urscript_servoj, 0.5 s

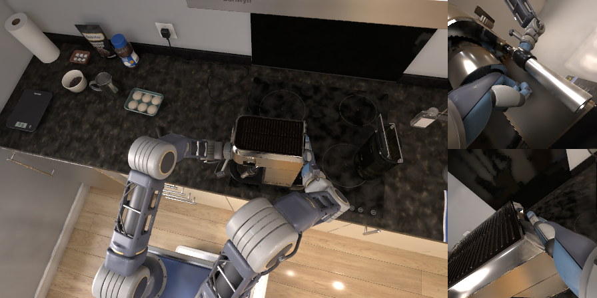R joints 19 29 -22 120 98 70 -41, 684 -245 267, 34 92 -19, 84 -39 -38, 24, tips 45 88 62, 22 121 81, 4 129 85, -15 122 82. L joints -5 61 9 98 103 84 -162, 686 -177 136, 10 -85 -51, -3 51 -86, 0, tips 30 -54 85, 17 -35 53, 4 -33 54, -8 -32 49. Torso joints 657. Camera 356 -219 1095, 33 19 -93, 23 -97 -12
servoj([0.3344, 0.5128, -0.3771, 2.0886, 1.7153, 1.2225, -0.7229]) # right
rq_move(179) # right
set_thumb([0.045, 0.088, 0.062]) # right
set_index([0.022, 0.121, 0.081]) # right
set_middle([0.004, 0.129, 0.085]) # right
set_ring([-0.015, 0.122, 0.082]) # right
servoj([-0.0885, 1.0628, 0.1484, 1.7070, 1.8030, 1.4619, -2.8356]) # left
rq_move(255) # left
set_thumb([0.030, -0.054, 0.085]) # left
set_index([0.017, -0.035, 0.053]) # left
set_middle([0.004, -0.033, 0.054]) # left
set_ring([-0.008, -0.032, 0.049]) # left
set_torso([0.657])

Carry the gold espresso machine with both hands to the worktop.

servoj([0.3157, 0.4855, -0.3725, 2.1003, 1.7132, 1.2031, -0.7209]) # right
rq_move(173) # right
set_thumb([0.048, 0.086, 0.063]) # right
set_index([0.023, 0.120, 0.081]) # right
servoj([-0.1070, 0.9981, 0.1452, 1.7293, 1.8097, 1.4156, -2.8015]) # left
set_thumb([0.028, -0.056, 0.085]) # left
set_index([0.018, -0.036, 0.054]) # left
set_middle([0.005, -0.034, 0.054]) # left
set_torso([0.658])
